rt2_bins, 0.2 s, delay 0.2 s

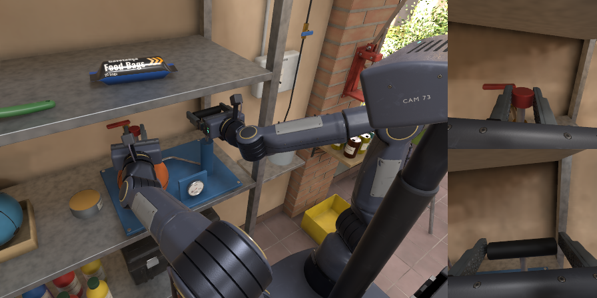R 521 29 1238, 100 0 -9, 0 -100 0, 103. L 522 249 1239, 96 -27 8, -27 -96 0, 28. Camera -113 394 1650, 66 -45 -60, -54 -84 4

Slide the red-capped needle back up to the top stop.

0 127 128 128 128 128 128 0 129 128 129 128 128 128 255
